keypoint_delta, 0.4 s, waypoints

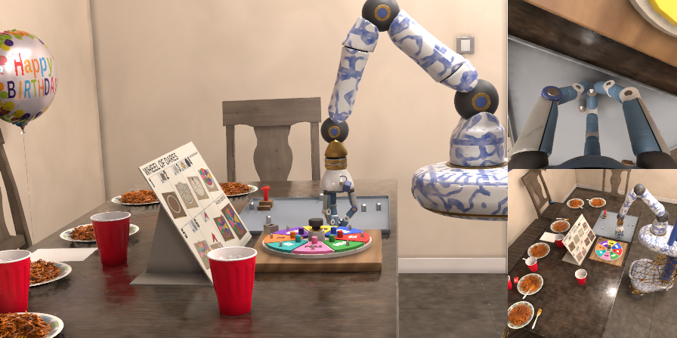R 202 507 2153, 0 100 0, -95 0 31, 9, tips 0 -13 146, 10 6 146, -12 6 145. Base. Camera 1292, -1 16 99, 100 5 0

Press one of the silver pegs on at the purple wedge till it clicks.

R500490500491500503509500497t500514493i483489489m516492490 B500500500
